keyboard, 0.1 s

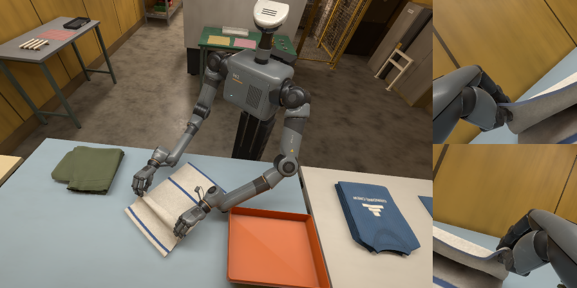R -287 883 458, -13 69 -71, -48 -67 -57, 0, tips 16 43 121, 24 55 125, 6 55 124, -13 49 121. L -97 882 288, -50 73 -46, 47 68 57, 0, tips 15 -40 123, 24 -50 125, 6 -53 126, -13 -47 121. Base. Camera 959, 6 74 67, 100 -8 0

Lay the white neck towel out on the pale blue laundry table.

R> d6 f5 w6 L> d5 f5 w5 k1
